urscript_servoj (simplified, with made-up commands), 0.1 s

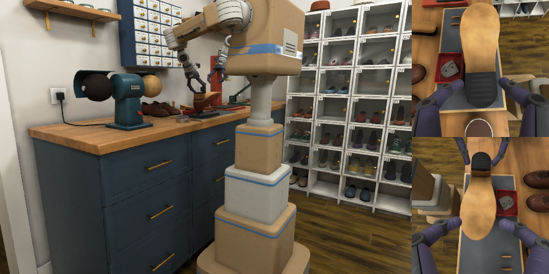R joints 92 50 -91 87 -68 27 133, 432 -250 1117, 1 55 -84, 100 -1 0, 57, tips 0 -37 136, 0 37 136. L joints 78 0 -79 62 -64 2 146, 433 -84 1069, -1 -57 -82, -100 2 0, 57, tips 0 38 146, 0 -35 146. Torso joints 661. Base. Camera -494 1156 1135, 56 -80 -22, -82 -58 0
right: servoj([1.6047, 0.8808, -1.5931, 1.5220, -1.1912, 0.4642, 2.3186])
right: rq_move(140)
right: set_thumb([0.000, -0.037, 0.136])
right: set_index([0.000, 0.037, 0.136])
left: servoj([1.3534, -0.0061, -1.3704, 1.0795, -1.1172, 0.0309, 2.5559])
left: rq_move(140)
left: set_thumb([0.000, 0.038, 0.146])
left: set_index([0.000, -0.035, 0.146])
set_torso([0.661])
set_base([0.000, 0.000, 0.0000])

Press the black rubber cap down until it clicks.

right: rq_move(141)
right: set_thumb([0.000, -0.037, 0.137])
left: servoj([1.3613, 0.0262, -1.3496, 1.1258, -1.1410, 0.0238, 2.5799])
left: rq_move(136)
left: set_index([0.000, -0.037, 0.147])
